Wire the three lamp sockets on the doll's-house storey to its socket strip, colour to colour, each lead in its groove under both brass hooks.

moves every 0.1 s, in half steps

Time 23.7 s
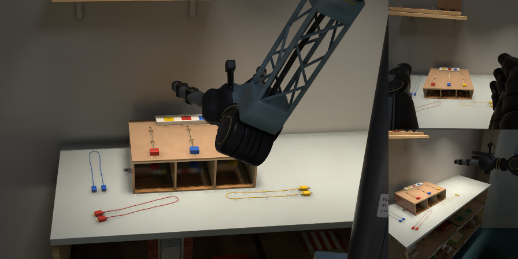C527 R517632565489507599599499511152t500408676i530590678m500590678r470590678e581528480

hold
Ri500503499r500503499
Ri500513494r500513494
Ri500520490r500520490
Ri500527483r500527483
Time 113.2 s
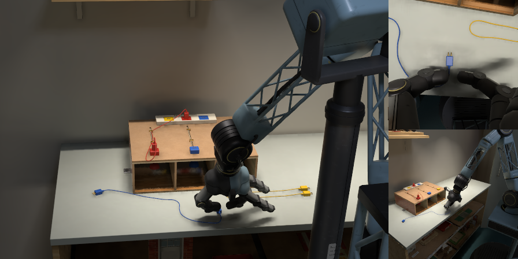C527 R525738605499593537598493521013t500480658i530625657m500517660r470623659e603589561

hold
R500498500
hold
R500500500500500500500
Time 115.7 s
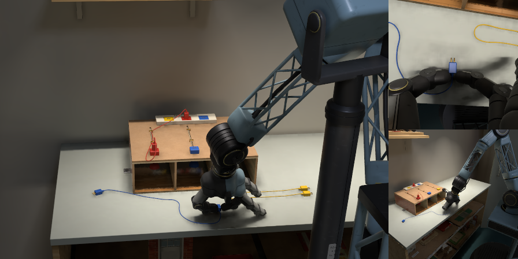C527 R523740608499592538598493519006t500483658i530613666m500513660r470610669e600592566

R502474500
R500478500i500495503
hold
hold
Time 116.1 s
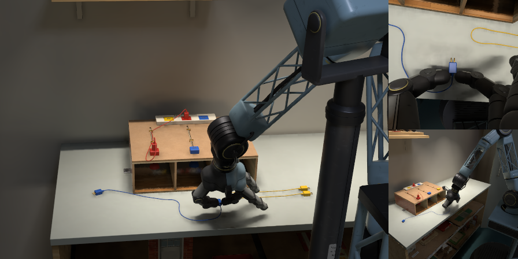C527 R523736608499592538598493519006t500483658i530606670m500513660r470614666e602590563

hold
R500494500
R493466509498500500500
R484434519496502500500
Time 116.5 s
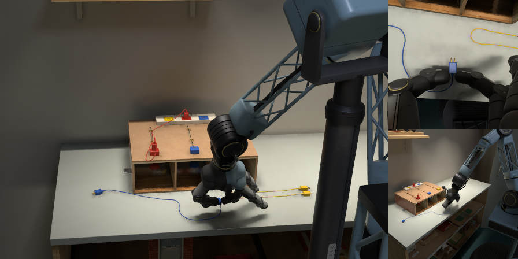C527 R522734608499593538598493519006t500483658i530605671m500513660r470614666e603589561

R475408532492504499500e515484463
R468400541488506497500e505488470
R456410558484506495500e500512524
R451432574478508494500e496540584
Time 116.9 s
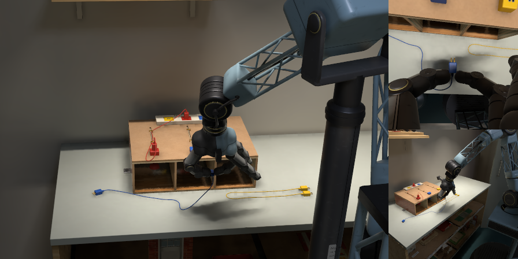C527 R517717614502595532598493516006t500483658i530605671m500513660r470614666e605588558

R450460584474508494500
R455476578477506492500
R469490551484504495500
R488500523
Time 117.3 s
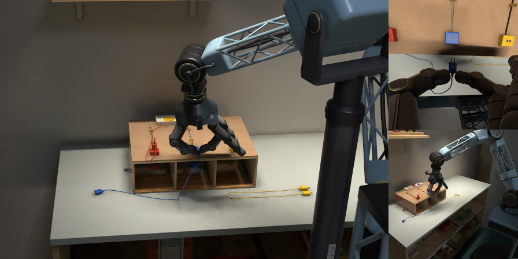C527 R507708630508599515599490513006t500483658i530605671m500513660r470614666e601599578

hold
hold
hold
hold
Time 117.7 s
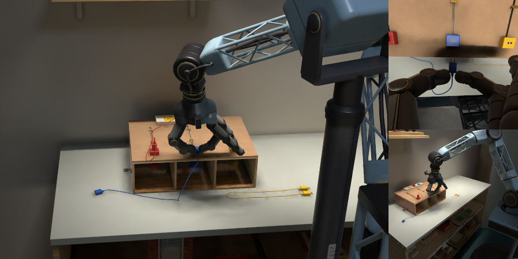C527 R507709631508599515599490513006t500483658i530605671m500513660r470614666e601599579

R499518514498500500500
R498532526494500501500
R497530528494500501500
R499510516
